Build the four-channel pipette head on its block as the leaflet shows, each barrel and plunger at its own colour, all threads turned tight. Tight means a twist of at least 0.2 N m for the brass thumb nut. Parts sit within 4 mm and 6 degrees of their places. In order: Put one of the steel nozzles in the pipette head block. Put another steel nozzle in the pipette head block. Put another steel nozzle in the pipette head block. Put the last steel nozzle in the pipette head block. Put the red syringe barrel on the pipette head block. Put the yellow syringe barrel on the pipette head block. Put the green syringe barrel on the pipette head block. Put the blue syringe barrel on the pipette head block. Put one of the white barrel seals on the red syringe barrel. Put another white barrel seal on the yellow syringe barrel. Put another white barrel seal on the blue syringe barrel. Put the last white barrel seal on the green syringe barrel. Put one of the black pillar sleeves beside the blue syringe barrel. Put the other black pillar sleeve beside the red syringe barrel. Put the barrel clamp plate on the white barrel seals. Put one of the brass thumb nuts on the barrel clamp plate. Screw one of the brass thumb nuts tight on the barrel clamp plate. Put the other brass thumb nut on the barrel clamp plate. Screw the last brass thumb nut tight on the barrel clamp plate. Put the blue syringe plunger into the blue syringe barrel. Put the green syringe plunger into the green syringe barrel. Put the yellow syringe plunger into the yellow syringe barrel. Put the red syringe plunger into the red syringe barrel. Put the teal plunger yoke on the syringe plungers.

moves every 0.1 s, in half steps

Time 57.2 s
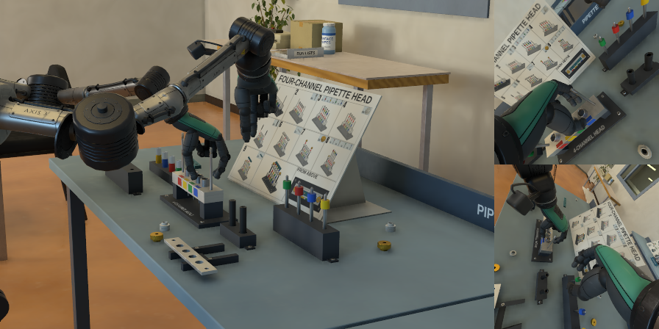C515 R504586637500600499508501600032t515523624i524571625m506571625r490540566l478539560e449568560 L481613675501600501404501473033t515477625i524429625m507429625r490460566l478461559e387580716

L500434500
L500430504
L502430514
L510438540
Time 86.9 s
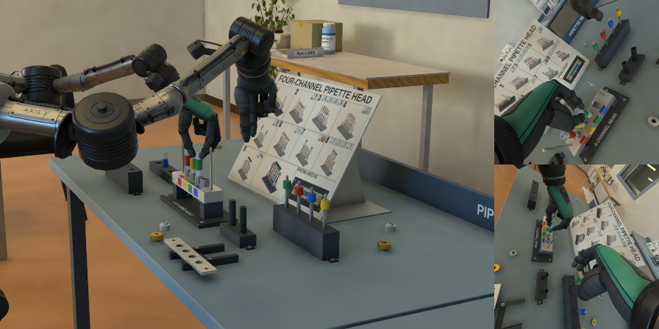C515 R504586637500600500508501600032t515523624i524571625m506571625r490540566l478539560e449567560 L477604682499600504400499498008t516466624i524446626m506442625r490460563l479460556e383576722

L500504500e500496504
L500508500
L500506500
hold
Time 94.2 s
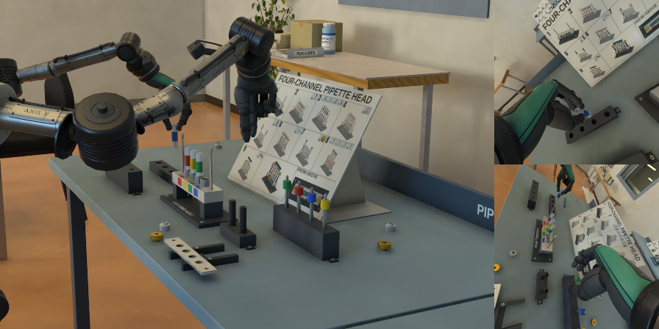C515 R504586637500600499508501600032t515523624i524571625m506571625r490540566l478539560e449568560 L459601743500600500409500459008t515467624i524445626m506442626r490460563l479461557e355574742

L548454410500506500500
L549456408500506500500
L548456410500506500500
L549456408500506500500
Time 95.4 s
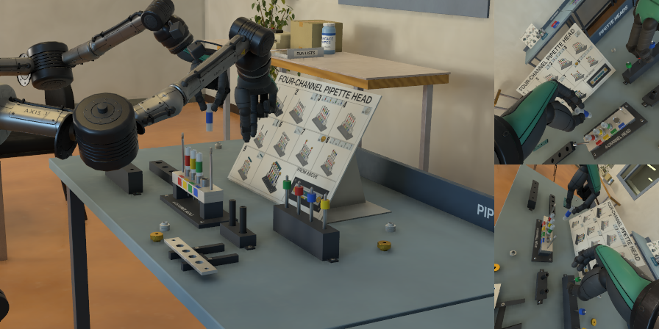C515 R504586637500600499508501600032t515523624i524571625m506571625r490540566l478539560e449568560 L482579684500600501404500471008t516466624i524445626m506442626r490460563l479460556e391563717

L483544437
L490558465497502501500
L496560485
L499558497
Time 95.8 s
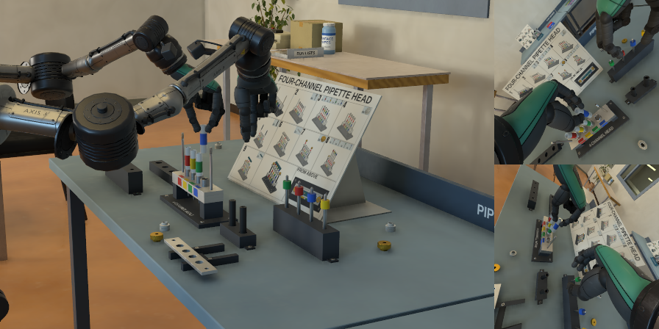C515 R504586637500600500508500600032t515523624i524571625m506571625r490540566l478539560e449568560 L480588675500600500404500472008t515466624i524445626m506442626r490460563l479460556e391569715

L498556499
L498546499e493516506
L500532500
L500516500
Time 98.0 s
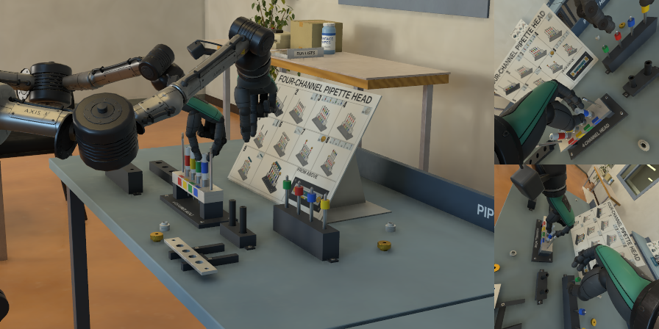C515 R504586637500600499508501600032t515523624i524571625m506571625r490540566l478539560e449568560 L481604675495600503404496472008t515467625i524445626m506442625r490460563l479460556e391573714

hold
L500506500
L500510500
L500508500
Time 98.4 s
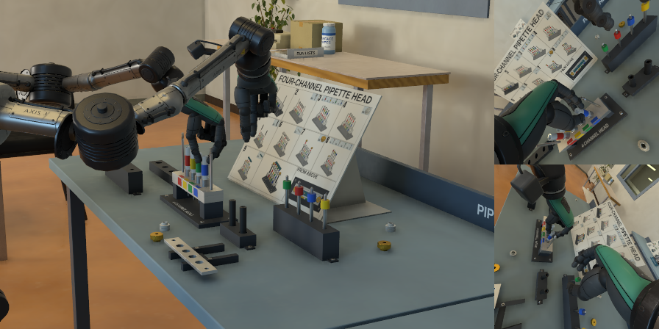C515 R504586637500600500508501600032t515523624i524571625m506571625r490540566l478539560e449568560 L481605675495600503404496472008t515467625i524445626m506442625r490460563l479460556e391574714

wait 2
Lt501498500i500501500m500501500
Lt500499500i500500501m500501500
Lt500501500i500499500m500499500
Lt500502500i500498500m500498500
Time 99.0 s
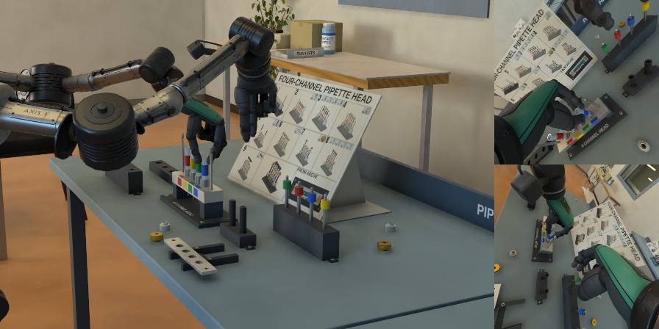C515 R504586637500600500508501600032t515523624i524571625m506571625r490540566l478539560e449568560 L481605675495600503404496472010t515468625i524444626m506441626r490460563l479460556e391574714

Lt500503500i500497499m500497500
Lt500503500i500497500m500497500
Lt500507500i500489500m500492500r500500501l500500501
Li500489500r500500502l500500502
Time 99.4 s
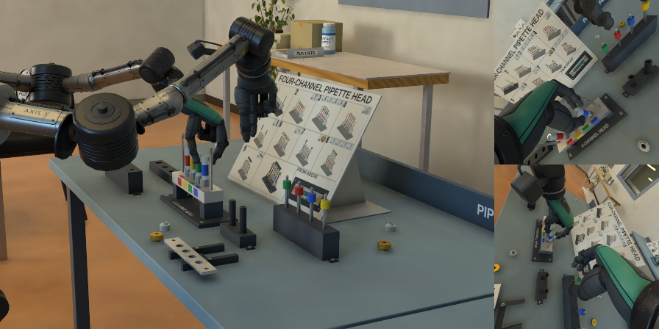C515 R504586637500600500508501600032t515523624i524571625m506571625r490540566l478539560e449568560 L481606675495600503404496472022t515473625i524437626m506435626r490460563l478461557e391574714

Lt500503500
Lr500500502l500500502
hold
Ll501500501
Li500501500
hold
R493500497 L497488501
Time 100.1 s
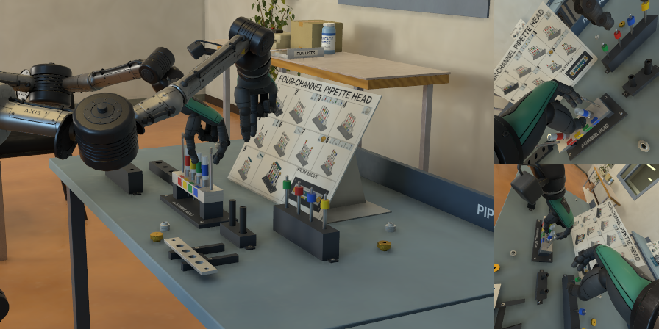C515 R504586637500600500508501600032t515523624i524571625m506571625r490540566l478539560e449568560 L481605675495600503404496472028t515475625i524432626m506432626r490460566l479461559e391574714

R480500491 L497468501
R464500483 L495448502
R449498476 L488434503
R446500475 L471426511
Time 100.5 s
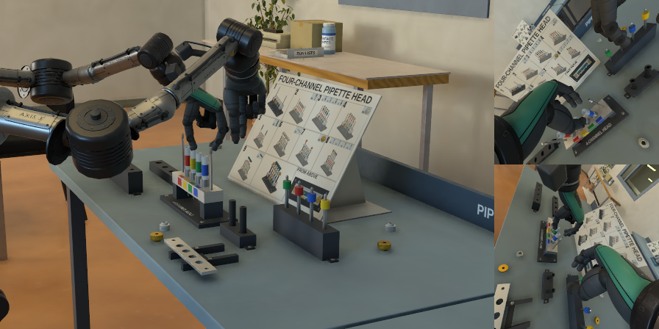C515 R497586634500600500508500600032t515523624i524571625m506571625r490540566l478539560e447570553 L480596675495600503404496472028t515475625i524432626m506432626r490460566l479461559e391570714

R453500478 L450426523e481472535
R467498485 L435428532e470474546
R485498495 L429430535499500502500
L435436531
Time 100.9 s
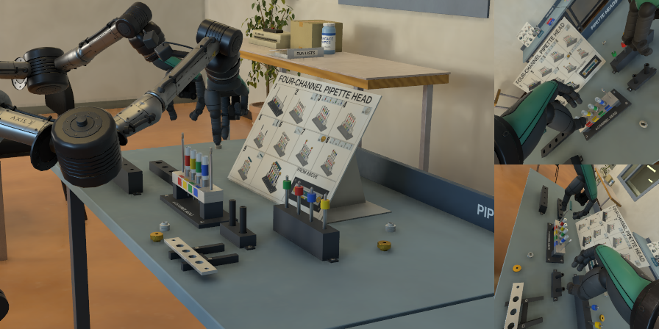C515 R490586631500600500508500600032t515523624i524571625m506571625r490540566l478539560e444571547 L468581681496600503404497472028t515475625i524432626m506432626r490460566l479461559e386565722

R500502500 L446450526
L466468517
L483486508
hold
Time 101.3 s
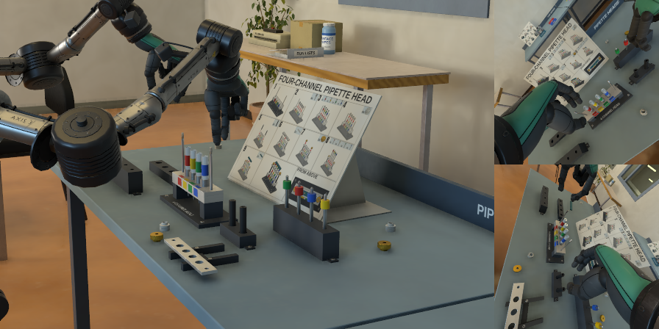C515 R490586631500600500508500600032t515523624i524571625m506571625r490540566l478539560e444571547 L460574684496600503404497472028t515475625i524432626m506432626r490460566l479461559e382563727

hold
hold
B501500500
B504502500
B509504500
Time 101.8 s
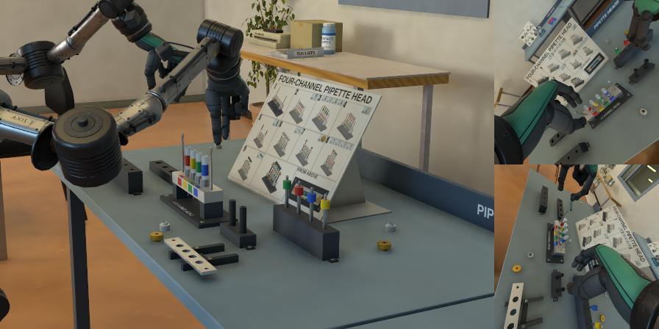C515 R491586631500600500508500600032t515523624i524571625m506571625r490540566l478539560e445571547 L460573685495600503404496472028t515475625i524432626m506432626r490460566l479461559e383563727

B514507500
B519509500
B524511500
L501500503 B528512499
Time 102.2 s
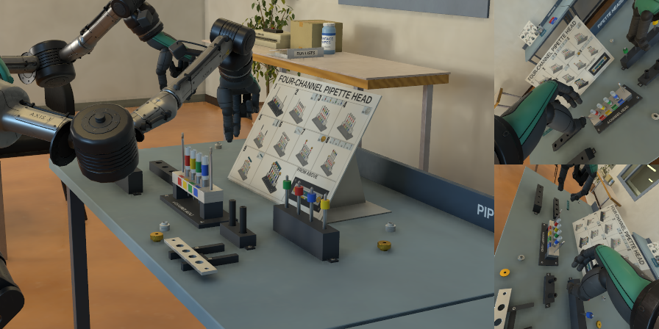C515 R497586639500600500508500600032t515523624i524571625m506571625r490540566l478539560e450571554 L466573692495600503404496472028t515475625i524432626m506432626r490460566l479461559e388563733

B531513499
B533515499
B536516500
B538517500
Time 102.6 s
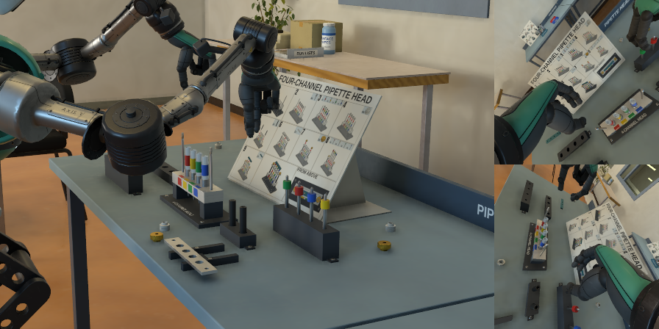C515 R507586650500600500508500600032t515523624i524571625m506571625r490540566l478539560e460571565 L477573704495600503404496472028t515475625i524432626m506432626r490460566l479461559e398563745

B539517500
B540518499
B540518499
B539518500
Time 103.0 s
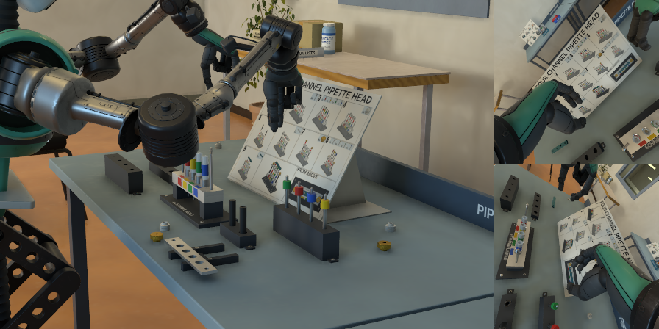C515 R519586664500600500508500600032t515523624i524571625m506571625r490540566l478539560e472571578 L489574718495600503404496472028t515475625i524432626m506432626r490460566l479461559e410563758

B537517500
B535516500
B533514499
B530513500
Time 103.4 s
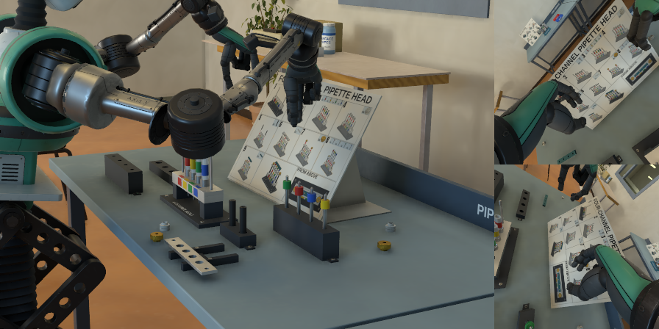C515 R530586676500600500508500600032t515523624i524571625m506571625r490540566l478539560e482571591 L499574730495600503404496473028t515475625i524432626m506432626r490460566l479461559e421563771

B526512500
B522510500
B517508499
B513506500
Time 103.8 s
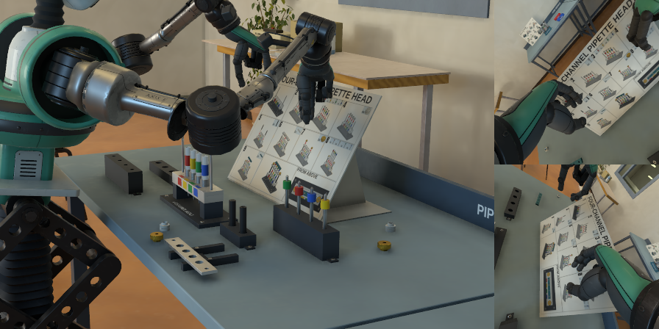C515 R536586683499600500508501600032t515523624i524571625m506571625r490540566l478539560e489571599 L506574737495600503404496473028t515475625i524432626m506432626r490460566l479461559e428563779

B508503500
hold
hold
hold
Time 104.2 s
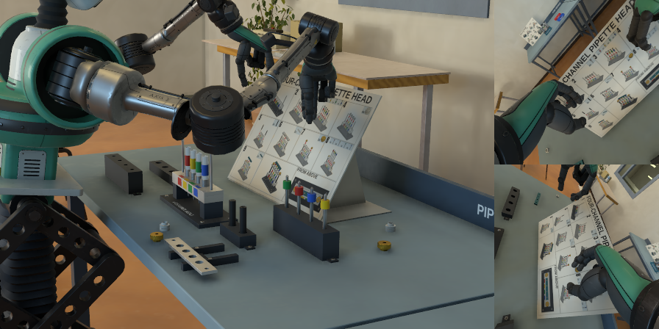C515 R537586684500600500508500600032t515523624i524571625m506571625r490540566l478539560e490571600 L507574737495600503404496473028t515475625i524432626m506432626r490460566l479461559e429563780

hold
hold
hold
hold
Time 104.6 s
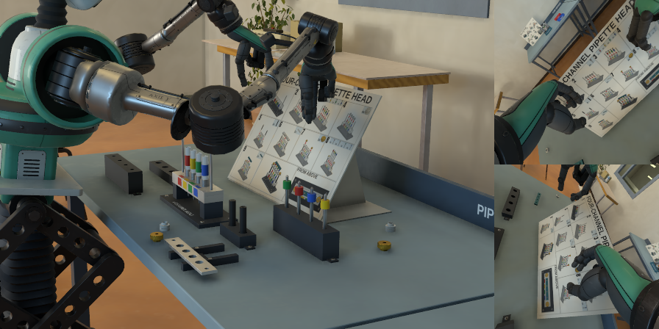C515 R537586684500600500508500600032t515523624i524571625m506571625r490540566l478539560e490571600 L507574738495600503404496473028t515475625i524432626m506432626r490460566l479461559e429563780

hold
L497498503t500499500i500501500m500501500
L487500518500498500500t500502500i500497500m500497500
L475502539500494500500
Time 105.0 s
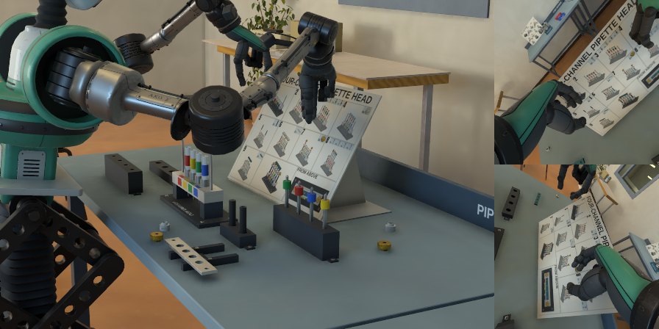C515 R537586684500600500508500600032t515523624i524571625m506571625r490540566l478539560e490571600 L505574740495600503404496472029t515475625i524431626m506431626r490460566l479461559e428564781

L470508565499490497500
L474514587499486497500
L489522601499486497500
L508530603498488499500
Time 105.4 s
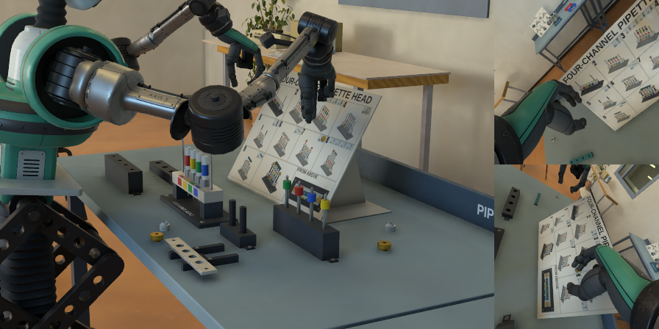C515 R537586684500600500508500600032t515523624i524571625m506571625r490540566l478539560e490571600 L501577758497600502407498463033t515477625i524429626m506429626r490460566l479461559e418567789

L522538602498490499500
L528540598501490498500
L529540599501488498500e477506512
L529538599501488498500e481506509
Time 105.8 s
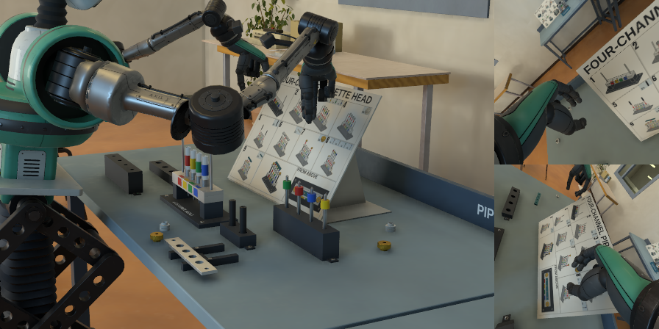C515 R537586684500600500508500600032t515523624i524571625m506571625r490540566l478539560e490571600 L506586779497600501410498456033t515477625i524429626m506429626r490460566l479461559e412570792

L529540599502490496500e489506506
L530540597500490496500e495508502
L529540599499488497500e501506498
L529538599501488498500
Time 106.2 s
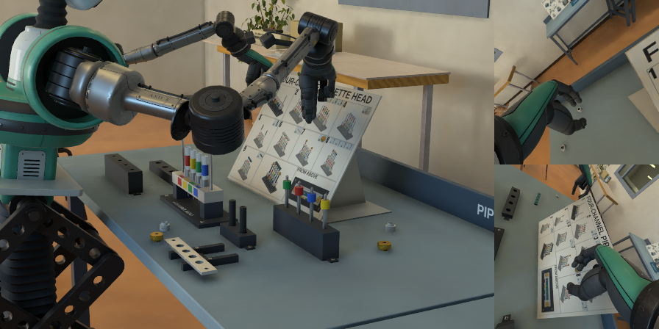C515 R537586684500600500508500600032t515523624i524571625m506571625r490540566l478539560e490571600 L512594801498600500414498449033t515477625i524429626m506429626r490460566l479461559e410571793

L529542595502490496500
L531546591502490496500
L526562582502490496500
L523576570501492498500
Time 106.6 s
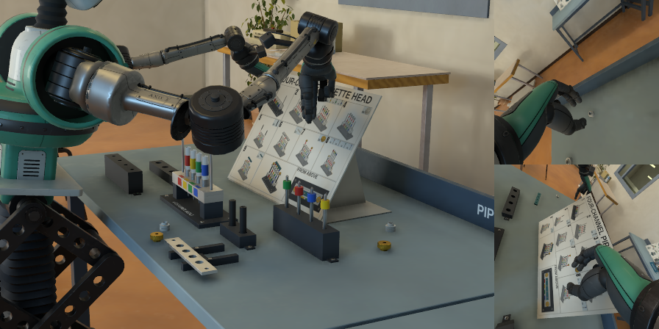C515 R537586684500600500508500600032t515523624i524571625m506571625r490540566l478539560e490571600 L517606819499600500418500443033t515477625i524429626m506429626r490460566l479461559e415572790

L516586547
L510586526501496498500
L506570511
L504548502
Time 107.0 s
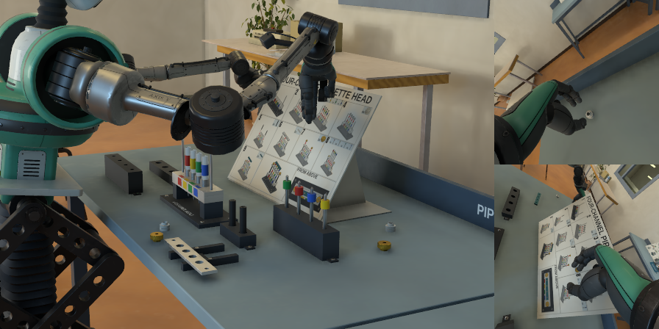C515 R537586684500600500508500600032t515523624i524571625m506571625r490540566l478539560e490571600 L519621825500600500419500441033t515477625i524429626m506429626r490460566l479461559e418577787

L501522498501500498500
hold
hold
L500498500
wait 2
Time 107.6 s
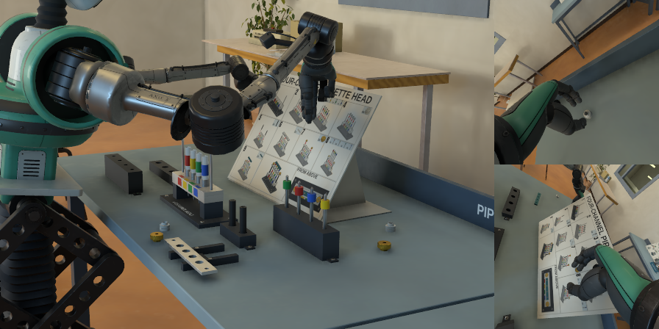C515 R537586684500600500508500600032t515523624i524571625m506571625r490540566l478539560e490571600 L519624825500600501419501441033t515477625i524429626m506429626r490460566l479461559e418578786

L500516500
L501534503
L501544503
L500540500
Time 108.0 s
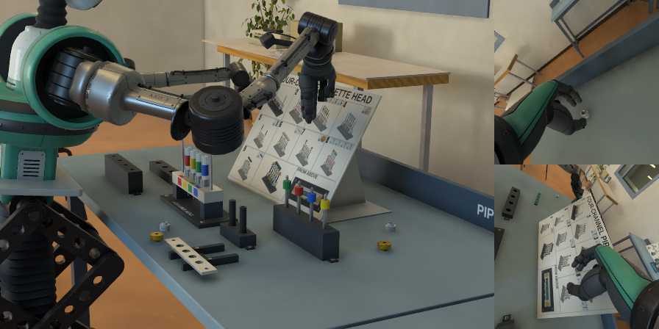C515 R537586684500600500508500600032t515523624i524571625m506571625r490540566l478539560e490571600 L519630825500600500419501441033t515477625i524429626m506429626r490460566l479461559e418580785

L500530500
L500520500
hold
hold
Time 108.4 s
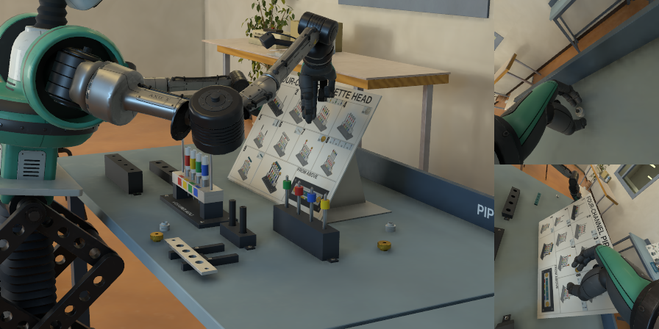C515 R537586684500600500508500600032t515523624i524571625m506571625r490540566l478539560e490571600 L519635825500600501419501441033t515477625i524429626m506429626r490460566l479461559e419582784

hold
Lt500494500i500504500m500504500
Lt500492500i500506500m500506500
Li500506500m500506500
Lt500493499i500507499m500506499
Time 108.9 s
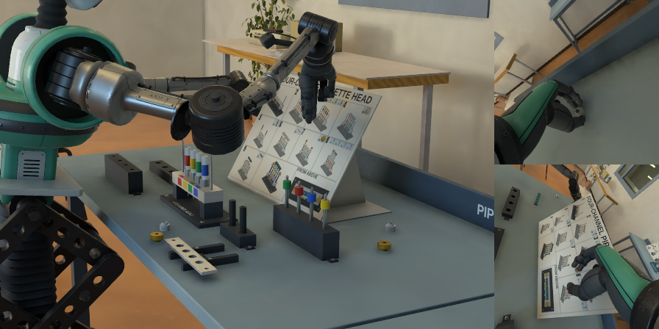C515 R537586684500600500508500600032t515523624i524571625m506571625r490540566l478539560e490571600 L519635825500600501419501441020t515470625i524435626m506434626r490460566l479461559e419582784

Lt500494499i500507499m500506499
Lt500499500i500506500m500503500
Lt500499499i499500500m500501499
Lt500494498i499500500m500502499r500500499l500500499
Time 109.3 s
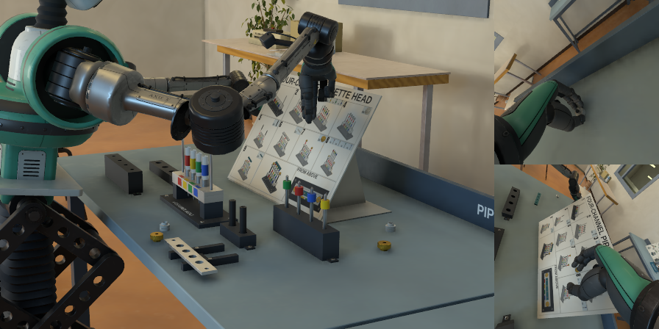C515 R537586684500600500508500600032t515523624i524571625m506571625r490540566l478539560e490571600 L519635825500600501419501441015t515469625i524440626m506437626r490460566l479461559e419582784

Lt501493498r500500497l500500498
Ll500500497
Lt500495499i500502499m500503499r500500497
Lr500499498l500499498
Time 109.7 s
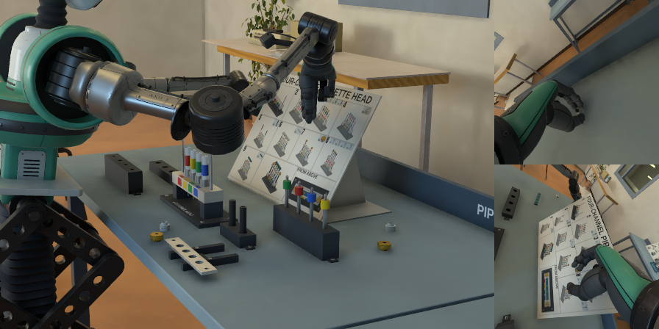C515 R537586684500600500508500600032t515523624i524571625m506571625r490540566l478539560e490571600 L519635825500600501419501441015t515467624i524439626m506437626r490460563l479460557e419582784

Lr500499498
R497500497 L500496500
R487500481 L498478499e497486507
R472500461 L497456497500502500500e492480514
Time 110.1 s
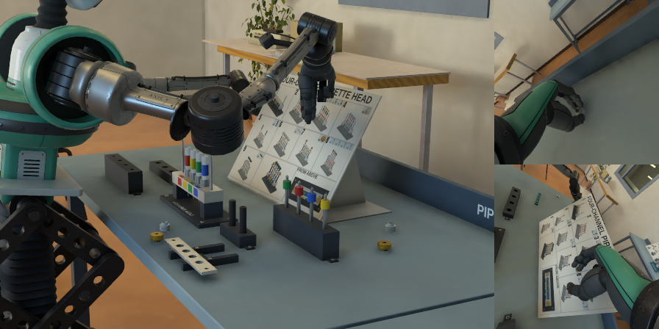C515 R536586683500600500508500600032t515523624i524571625m506571625r490540566l478539560e490571599 L519633825500600500419500441015t515467624i524439625m506437626r490459561l478459555e419581785

R454498437 L494436489
R442498421 L490432474500502500500
R435498411 L480434453500504500500
R432500408 L470444431500506500500
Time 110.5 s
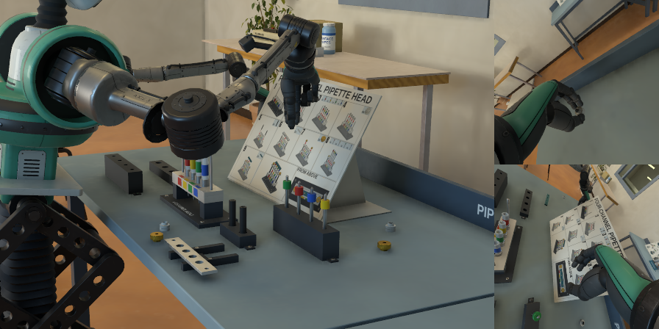C515 R525586667500600500508500600033t515523624i524571625m506571625r490540566l478539560e479568582 L518620820501600501418501443015t515467624i524439625m506437626r490459561l478459555e414578789

R432500408499498502500 L465458414500506500500
R432498408 L461468403497508501500
R435498411 L458474399497508501500
R440498415e379398451 L458476399499508502500e472498514
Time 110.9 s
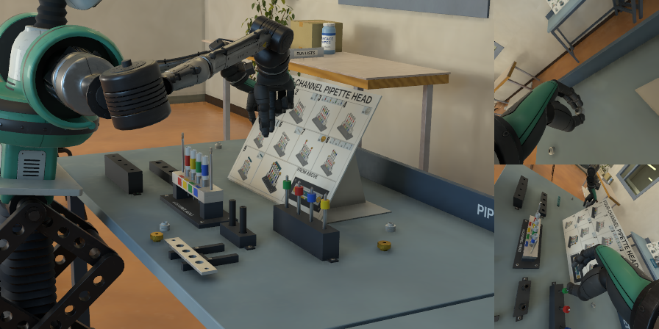C515 R512586648500600500507500600033t515523624i524571625m506571625r490540566l478539560e457550563 L510612800501600501415501447015t515467624i524439625m506437626r490459561l478459555e405579793

R452500432 L459474398499508502500
R465500451 L459474398499508502500
R483500475 L461474398497508501500
L461474397497508501500
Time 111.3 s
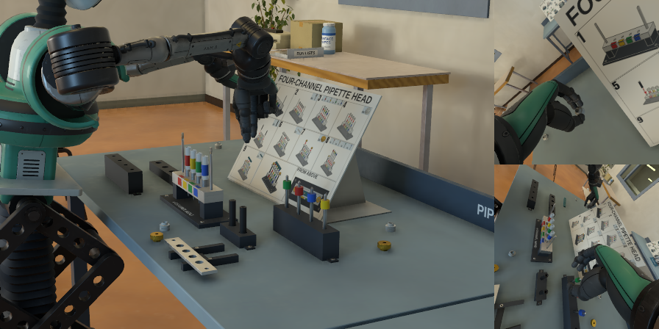C515 R504586637500600500507500600033t515523624i524571625m506571625r490540566l478539560e441540559 L502607779501600501412502452015t515467624i524439625m506437626r490459561l478459555e401579795

R501500498 L461474398499508502500
L461474398499510502500
L461472398499510502500e524496491
L461472397499508502500e532494488
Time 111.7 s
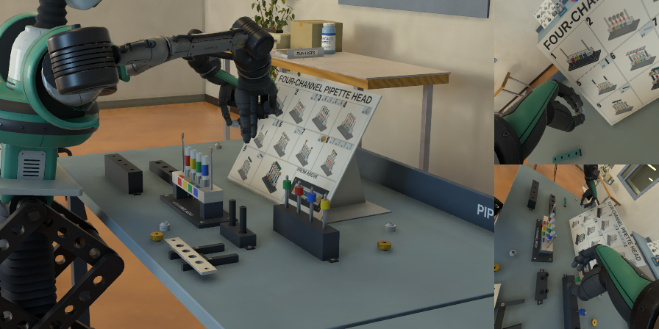C515 R504586637499600500507501600033t515523624i524571625m506571625r490540566l478539560e441540559 L494601758501600501410501457015t515467624i524439625m506437626r490459561l478459555e404579794

L461474397499508502500
L461474398499508502500
L460472400499508502500
L461472398500508500500e555484472
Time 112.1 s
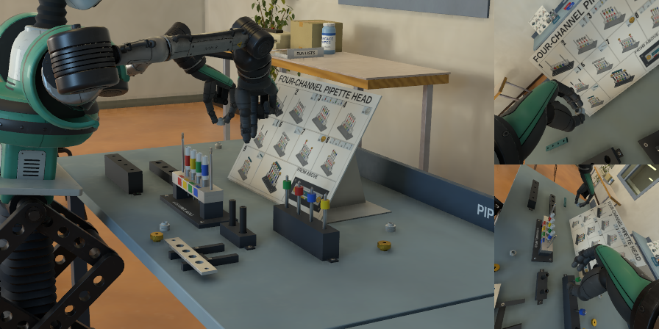C515 R504586637499600499507501600033t515523624i524571625m506571625r490540566l478539560e442540559 L486596737501600501407501462015t515467624i524439625m506437626r490459561l478459555e413579789

L459472398500508500500e556454477
L458474399499508502500e559432476
L460474400499508502500e560422470
L462476401499508502500e559416461
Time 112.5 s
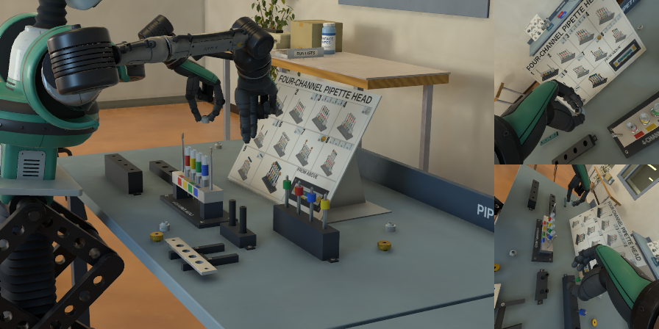C515 R504586637499600499507501600033t515523624i524571625m506571625r490540566l478539560e442540559 L478590715501600501405501467015t515467624i524439625m506437626r490459561l478459555e425567784

L462484406499508502500e551414455
L465502414499508502500e541418453
L474526437e526434463
L485548465e513460482
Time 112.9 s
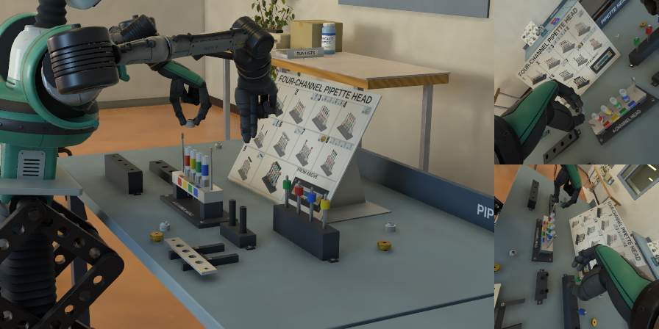C515 R504586637499600499507501600033t515523624i524571625m506571625r490540566l478539560e442540559 L471590698501600501404501472015t515467624i524439625m506437626r490459561l478459555e434550774

L495546487e504486495
R499498502 L499534497500502500500
L500516500
L498506499
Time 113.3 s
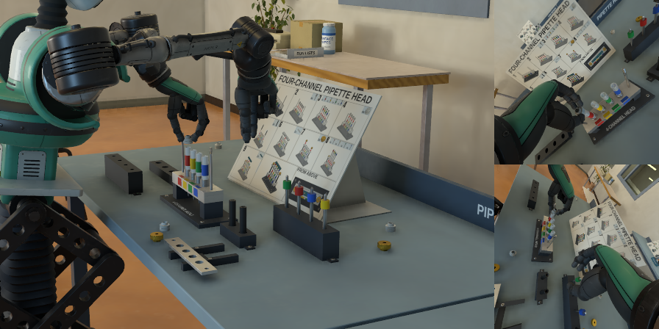C515 R504586637500600499507501600033t515523624i524571625m506571625r490540566l478539560e441540559 L470598696501600501404501473015t515467624i524439625m506437626r490459561l478459555e435549773

hold
Lt499496499m500504498
hold
hold
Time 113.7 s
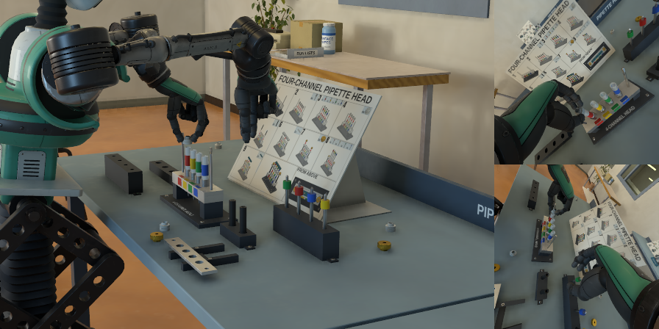C515 R504586637500600499507501600033t515523624i524571625m506571625r490540566l478539560e441540559 L470598696501600501404501473015t515468624i524439625m506437625r490459561l478459555e435549773

hold
hold
hold
L502506501498500499500
L503514499
